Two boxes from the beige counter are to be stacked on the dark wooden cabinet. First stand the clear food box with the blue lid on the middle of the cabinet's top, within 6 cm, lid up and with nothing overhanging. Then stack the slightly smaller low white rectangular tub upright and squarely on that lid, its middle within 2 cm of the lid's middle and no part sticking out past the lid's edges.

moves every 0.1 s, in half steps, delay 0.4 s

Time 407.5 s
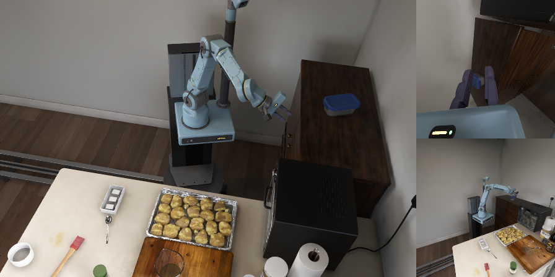C547 R585761520581553473441575470024e511732608

R398514448488512512500
R398518452490514513500
R398520456490514513500e494504487
R396524460492512514500e492504486
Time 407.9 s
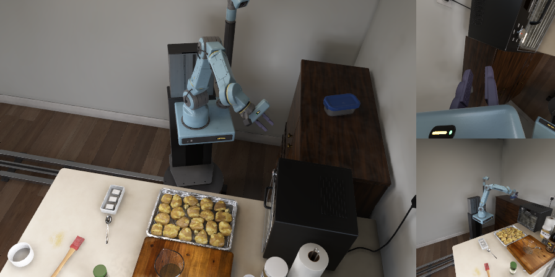C547 R564761505573556460432567469024e508733605

R398526464493512512500e488502486
R393530468492512514500
R396534474492512514500
R395538476494514513500
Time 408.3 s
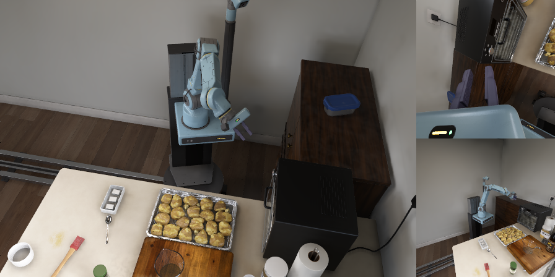C547 R541765495563558449424557471024e505733602

R396542479494512513500
R397546484494512513500
R397548489496512514500
R397552491496512514500
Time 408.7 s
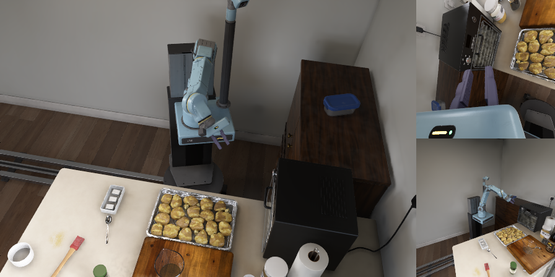C547 R519772488553561440416548474024e502734599

R403556495497512512500
R402556499497512512500
R405558503499512513500
R405564506500512512500
